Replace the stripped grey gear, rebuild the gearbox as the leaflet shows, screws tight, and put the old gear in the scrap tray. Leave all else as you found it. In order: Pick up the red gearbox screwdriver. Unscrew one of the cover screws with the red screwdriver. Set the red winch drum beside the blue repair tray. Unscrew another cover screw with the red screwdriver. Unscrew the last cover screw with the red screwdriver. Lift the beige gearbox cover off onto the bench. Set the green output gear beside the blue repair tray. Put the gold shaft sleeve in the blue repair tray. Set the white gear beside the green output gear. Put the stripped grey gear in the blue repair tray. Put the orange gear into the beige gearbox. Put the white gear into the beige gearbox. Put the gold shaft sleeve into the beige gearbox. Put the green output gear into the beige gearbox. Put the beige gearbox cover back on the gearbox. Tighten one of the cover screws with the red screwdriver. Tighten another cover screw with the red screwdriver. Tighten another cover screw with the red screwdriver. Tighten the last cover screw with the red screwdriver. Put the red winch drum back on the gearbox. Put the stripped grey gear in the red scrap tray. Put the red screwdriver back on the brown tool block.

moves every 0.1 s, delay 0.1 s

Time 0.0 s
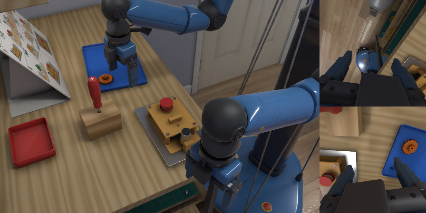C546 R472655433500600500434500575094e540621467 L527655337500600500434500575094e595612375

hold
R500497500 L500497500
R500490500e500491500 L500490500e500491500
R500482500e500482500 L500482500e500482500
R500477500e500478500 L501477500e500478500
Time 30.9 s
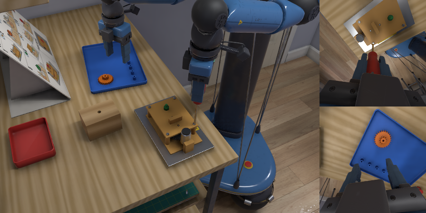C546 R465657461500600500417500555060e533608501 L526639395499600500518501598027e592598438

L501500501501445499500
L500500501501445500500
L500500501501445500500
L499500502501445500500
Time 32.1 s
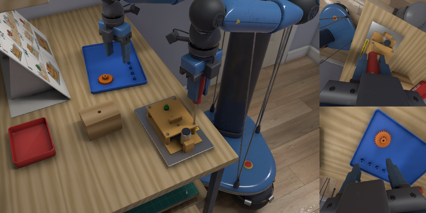C546 R465657461500600500416500555060e534608501 L525639396500600499430500428027e591597438

L498500499500446501500
L499500499499445501500
L499499499499449502500
L499500499500469502500
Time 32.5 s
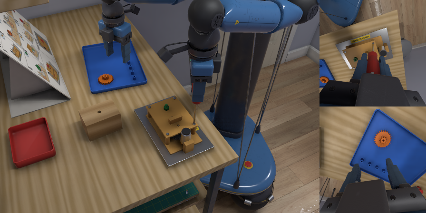C546 R465657461500600500417500555060e534608501 L525639396501600500508500400027e590597437

L499500499500489501500
hold
hold
hold
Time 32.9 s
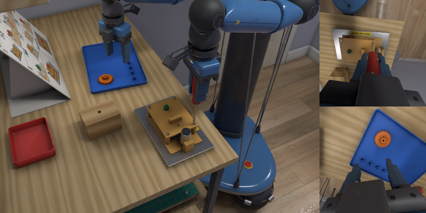C546 R465657461500600500417500555060e534608501 L525639395500600500536500407027e590597437

L500497500500503501500
L500495500500510501500
L501496501500528500500
L501498502500547500500
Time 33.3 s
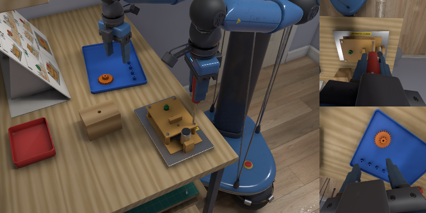C546 R465657461500600500417500555060e534608501 L525638395500600500523500403027e591597437

L500499502500555500500
L500500501500556500500
L501500501500556500500
L501499501500556500500
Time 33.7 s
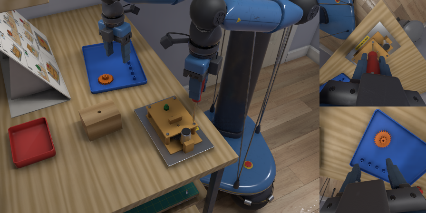C546 R465657461500600500417500555060e533608501 L525637396500600500443500418027e591597437

L501499501500556500500
L501499500500557500500
L501500500500557500500
L501500500499557500500
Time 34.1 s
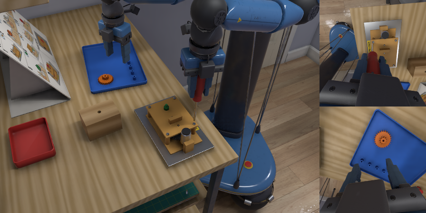C546 R465657461500600500417500555060e534608501 L525637396500600500400500491027e591597438

L502500500499557500500
L502499500500556500500
L501499499500556499500
L500499499500556499500
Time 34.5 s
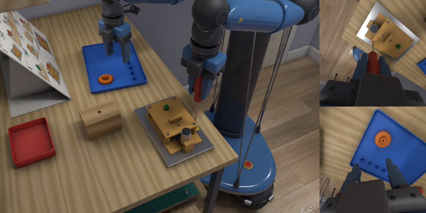C546 R465657461500600500417500555060e534608501 L526637396500600500429500571027e592598438

L500499499500556500500
L500500499500557500500
L501500499500557500500
L500500499500557500500
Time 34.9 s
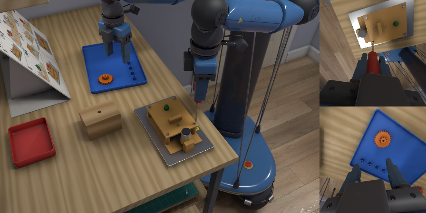C546 R465657461500600500417500555060e534608501 L526638395500600500509500600027e591597437

L500500500500556500500
L499500500500556500500
L499502499500557500500
L499503499500552501500
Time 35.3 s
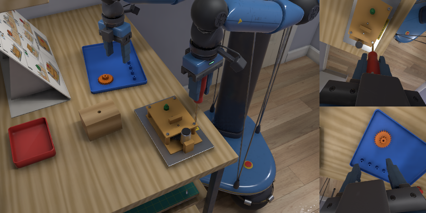C546 R465657461500600500417500555060e534608501 L526638395500600500582500557027e591597437

L500503500500528501500
L501503501499503500500
L501502501499489500500
L501502500500481500500
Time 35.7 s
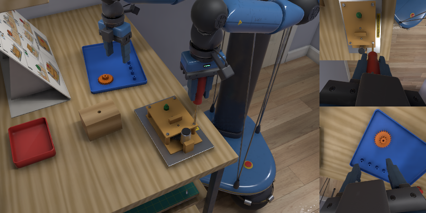C546 R465657461500600500417500555060e534608501 L525639395499600499596501528027e591597437

R500500499 L501502500501466500500
L501502500501451500500
L501502501501446499500
L501502501500445499500
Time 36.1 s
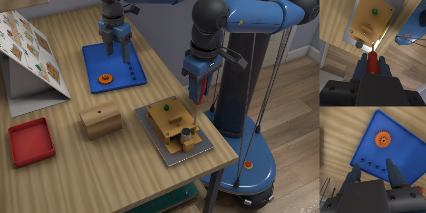C546 R465657461500600500416500555060e533608501 L526639395499600500564501577027e592597438

L502502502500445499500
L502501502500445500500
L502501501501444499500
L501501501501444499500
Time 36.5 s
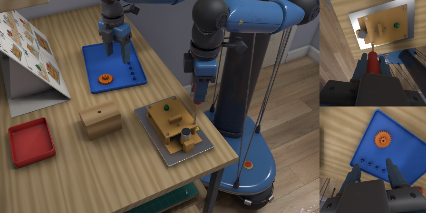C546 R465657461500600500417500555060e533608501 L526639396499600499485501599027e592598438

L501500501501445499500
L501500502501446499500
L500500502501446499500
L500500502501445499500
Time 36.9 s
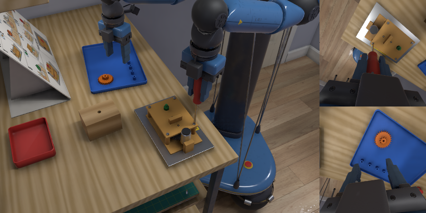C546 R465657461500600500416500555060e533608501 L525639396499600499416500554027e592598438

L500500501501445500500
L500500501501446500500
L499500501502445501500
L499500501501445501500
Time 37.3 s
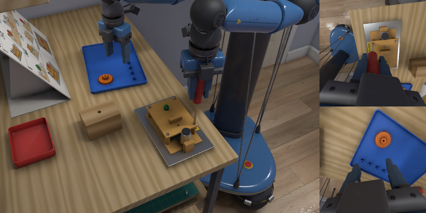C546 R465657461500600500416500555060e533608501 L525639396500600499404500473027e591598438

L499500500501446500500
L499500500501445500500
L499500500501445501500
L499500500500446501500
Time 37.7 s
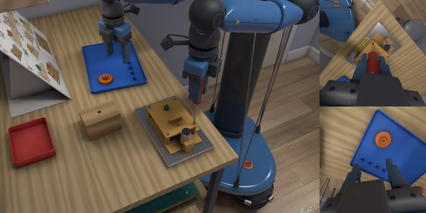C546 R465657461500600500416500555060e533608501 L525639396501600499457500410027e591597438

L499500499500445501500
L499500499500449501500
L499500499500469501500
hold
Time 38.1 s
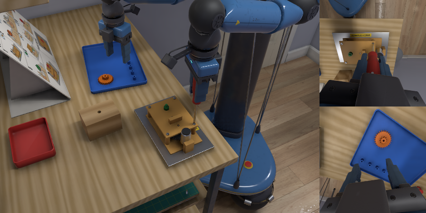C546 R465657461500600500417500555060e533608501 L525639396501600500532500405027e591597437

hold
L500500500500500501500
hold
L499497500500503501500
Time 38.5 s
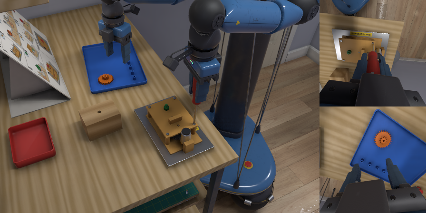C546 R465657461500600500417500555060e533608501 L525639395501600500535500406027e591597437

L499495500500509501500
L500496501500528500500
L500498502500547500500
L500499502500555500500
